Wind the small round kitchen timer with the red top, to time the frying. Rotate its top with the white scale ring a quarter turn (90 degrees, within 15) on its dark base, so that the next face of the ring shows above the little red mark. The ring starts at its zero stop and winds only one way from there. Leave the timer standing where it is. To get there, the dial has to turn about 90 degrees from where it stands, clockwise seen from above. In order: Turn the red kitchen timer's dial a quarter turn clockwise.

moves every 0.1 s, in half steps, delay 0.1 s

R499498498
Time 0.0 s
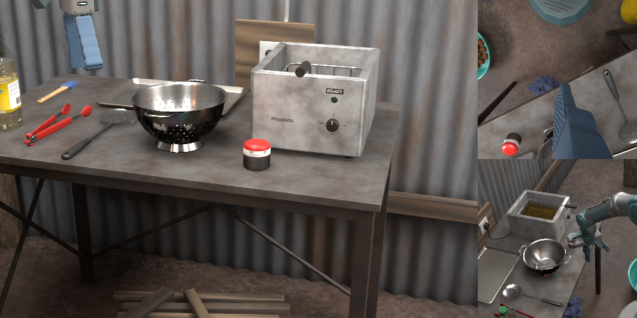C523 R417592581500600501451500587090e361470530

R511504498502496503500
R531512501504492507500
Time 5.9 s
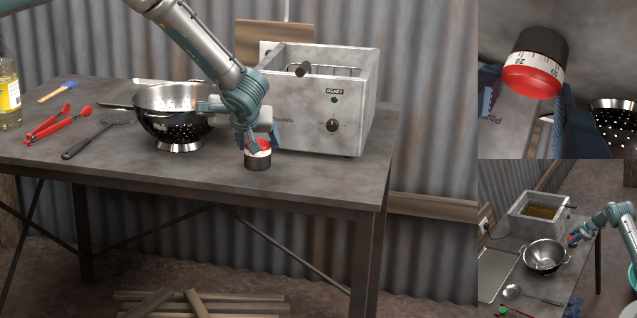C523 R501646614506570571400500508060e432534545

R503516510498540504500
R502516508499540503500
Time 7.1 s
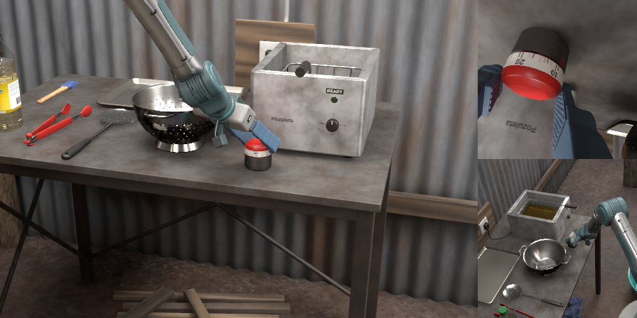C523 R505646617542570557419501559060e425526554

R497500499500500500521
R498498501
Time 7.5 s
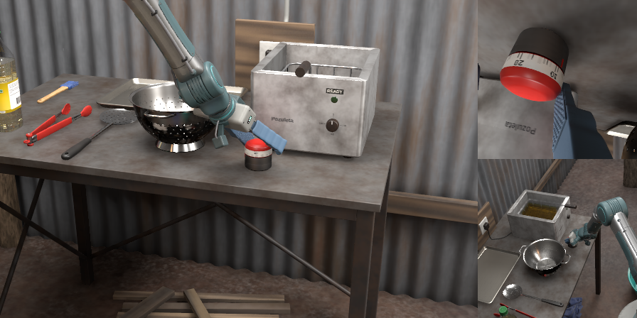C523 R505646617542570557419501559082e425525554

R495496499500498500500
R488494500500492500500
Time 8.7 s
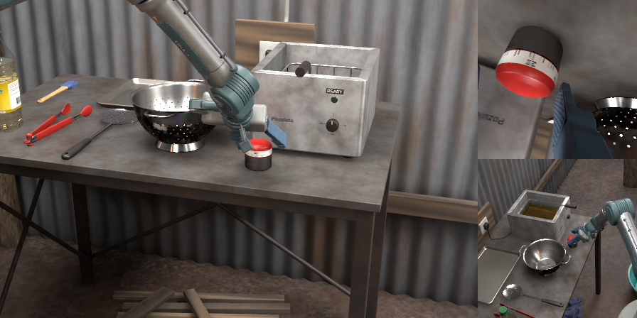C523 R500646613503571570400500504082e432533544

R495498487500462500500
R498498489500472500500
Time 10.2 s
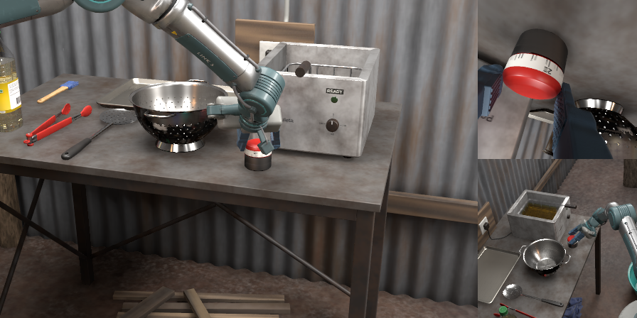C523 R501646612491570571401500488061e435540543

R503516512499538503500
R503516512499538503500
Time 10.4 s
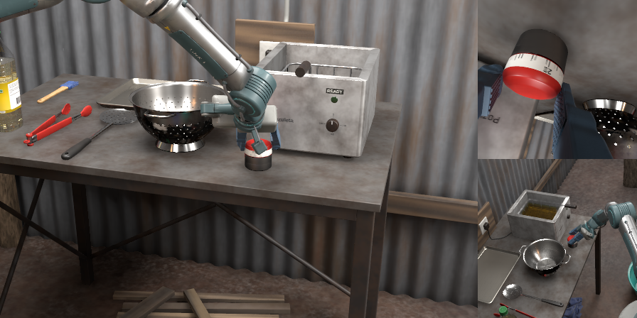C523 R501646613501570571400500501061e433536544

R503516510499538503500
R503516510499540503500
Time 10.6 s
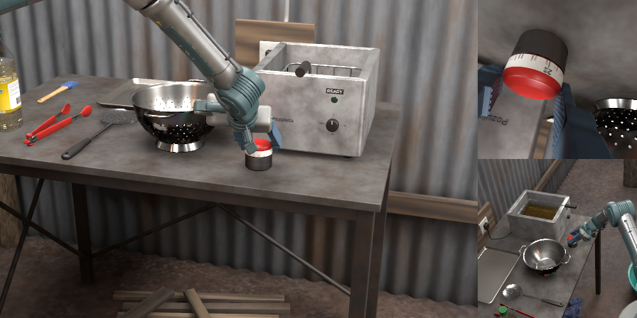C523 R502646614511570570401500515061e431532545

R503516510499540503500
R503514510500538504500
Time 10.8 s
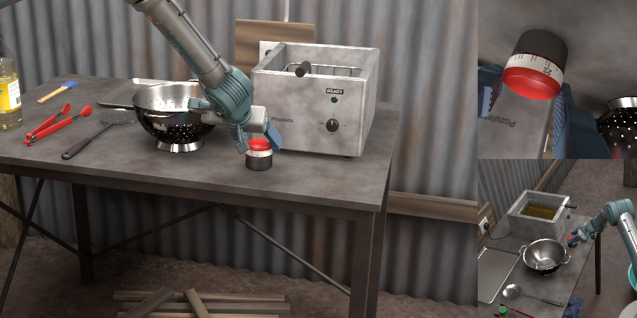C523 R503646615521570568404501529061e429529547

R504514507500538504500
R503514505500536504500
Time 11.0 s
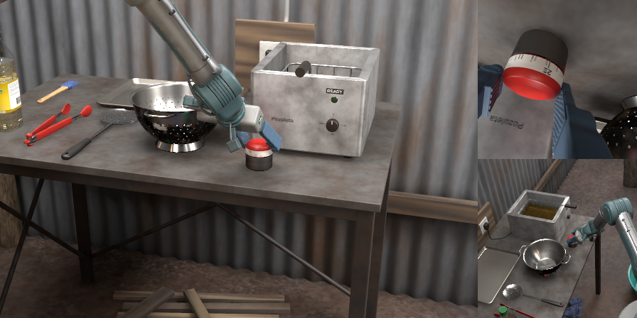C523 R504646615530570565409501541061e427527550

R500514504500532504500
R499514503500520504500
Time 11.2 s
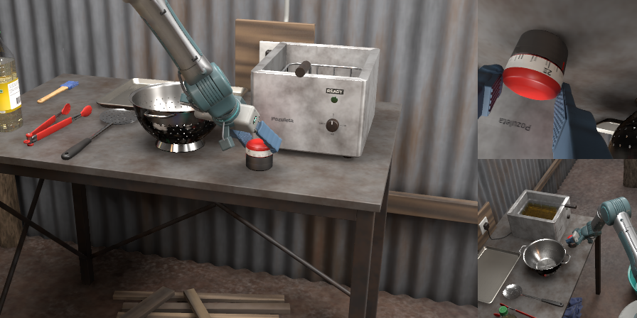C523 R505646616538570561415501552061e426526552

R496514500500512504500
hold
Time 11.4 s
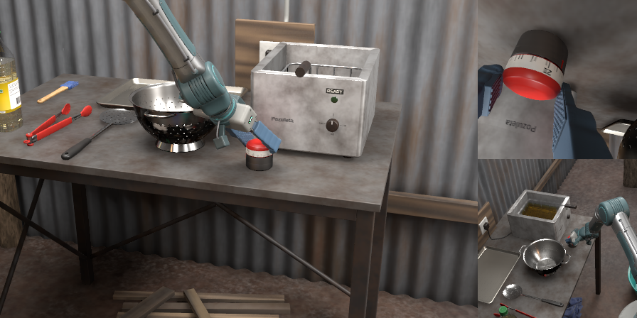C523 R505646616541570558418500558061e425526553

hold
hold
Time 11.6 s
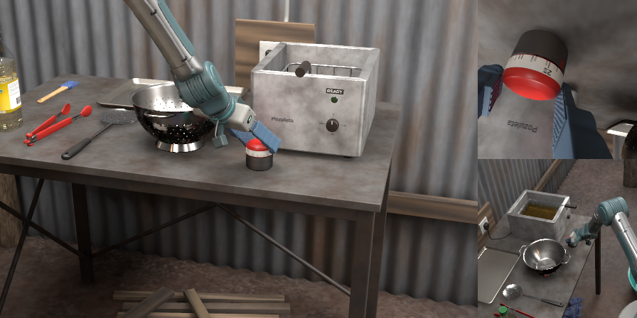C523 R505646616542570558419501559061e425525553

R496506500501500502510
R497500499500500500529
hold
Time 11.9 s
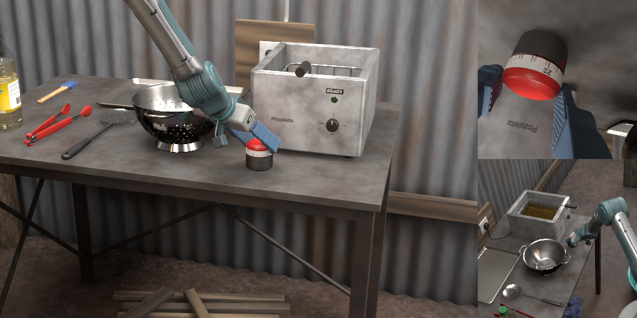C523 R505646616542570557419501559061e425525553

R497498499
hold
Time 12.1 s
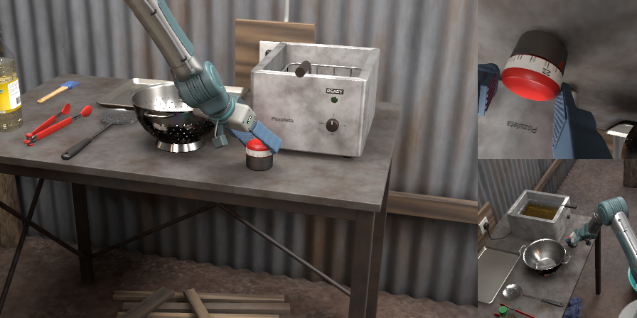C523 R505646616542570557419501559086e425525553

R496492498
R489484493
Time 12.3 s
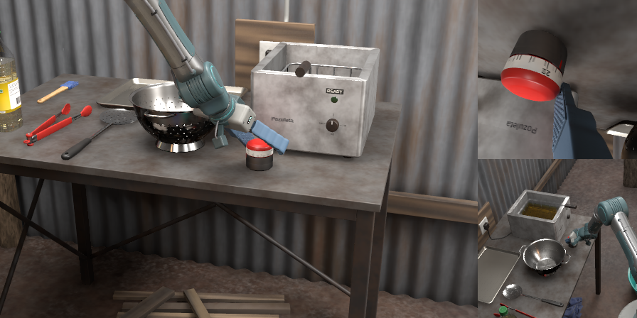C523 R505646616542570557419501559090e425525553

R480470486
R468448473
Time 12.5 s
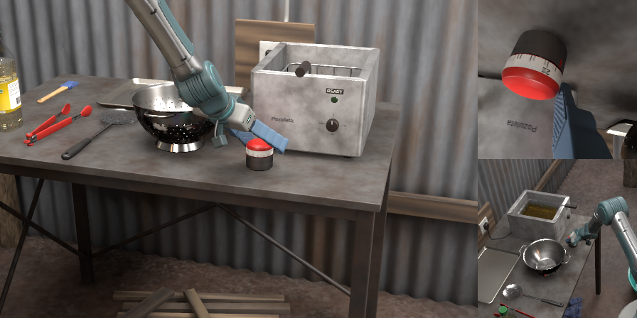C523 R504644616542570558419500559090e424522552

R459432461
R457422454
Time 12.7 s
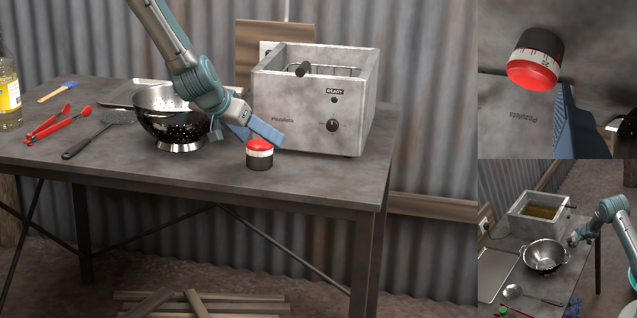C523 R501639613542570557419501559090e420515549

R458422453
R465434460499498503500
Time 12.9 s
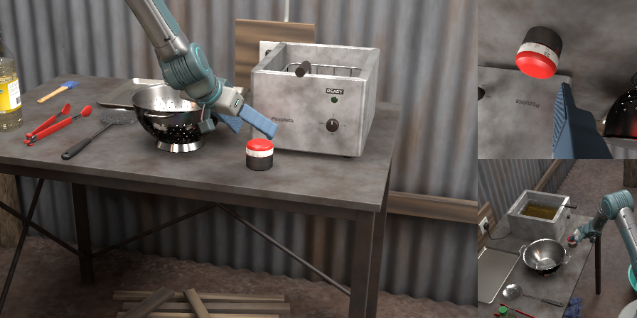C523 R497631608543570557419501559090e416507546

R473450469
R485474483
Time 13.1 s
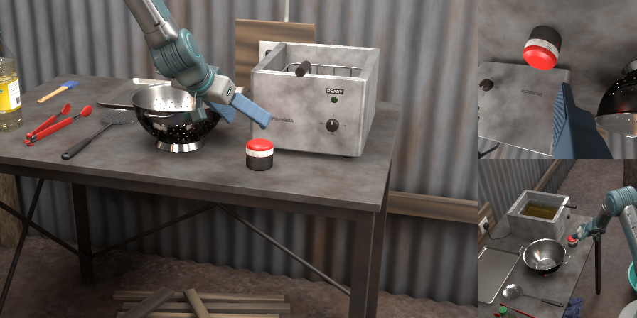C523 R494624604542570558419500559090e413502543

R492490493
R497498499
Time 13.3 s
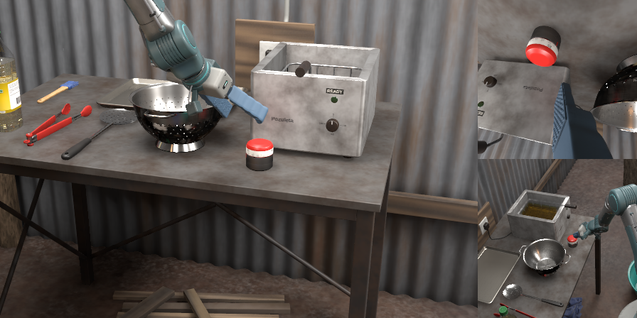C523 R493622602542570558419500559090e412501542

hold
hold
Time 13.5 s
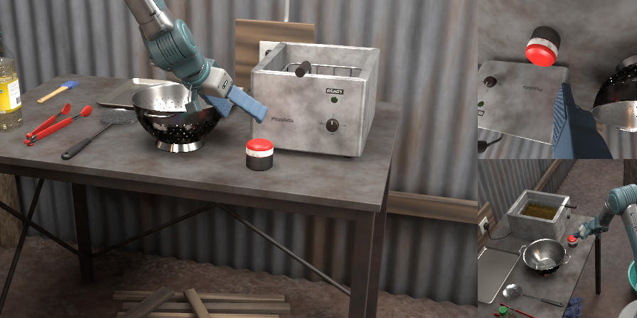C523 R493622602541571558419500558090e412501542

hold
hold
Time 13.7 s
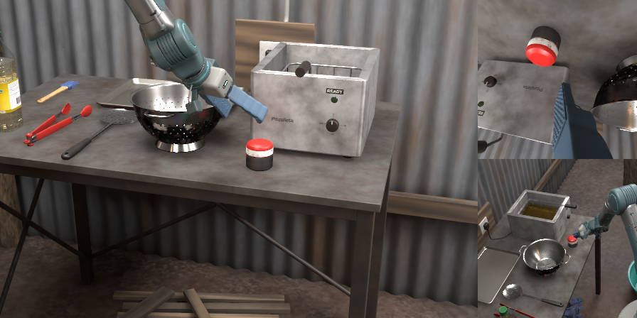C523 R493622602541571558419500558090e412501542

hold
hold
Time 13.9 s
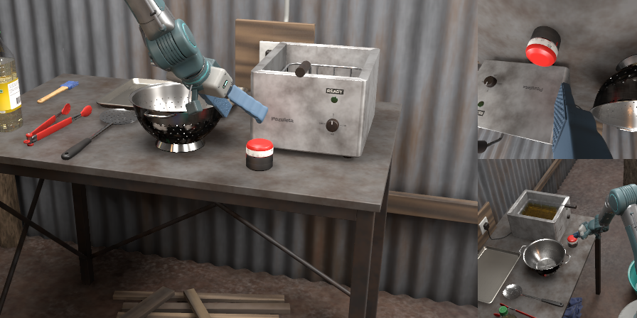C523 R493622602541571558419500558090e412501542

hold
hold
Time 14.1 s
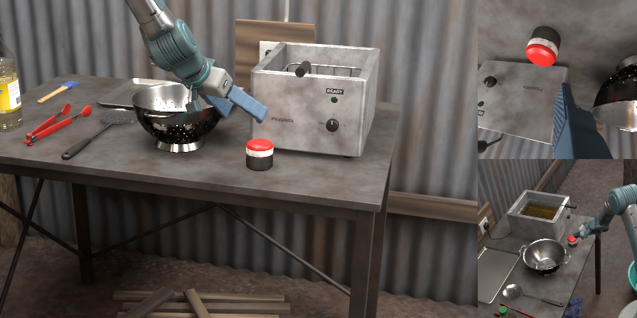C523 R493622602541571558419500558090e412501542

done
